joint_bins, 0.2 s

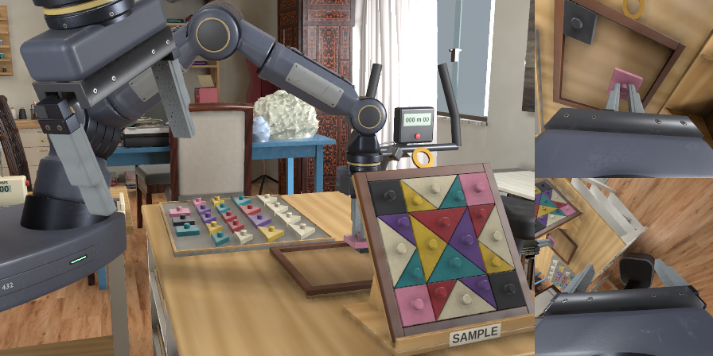R joints 6 43 9 42 -3 95 -3, 603 -237 1125, 0 39 -92, 4 -92 -39, 110. L joints 1 54 -41 65 16 61 29, 566 414 888, 0 0 -100, 87 -49 0, 14. Torso joints 531. Base. Camera 919 -591 1197, -48 86 -19, 87 49 -1

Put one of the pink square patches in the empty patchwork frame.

128 128 128 128 128 128 128 255 143 155 133 73 131 152 138 28 128 128 128 128
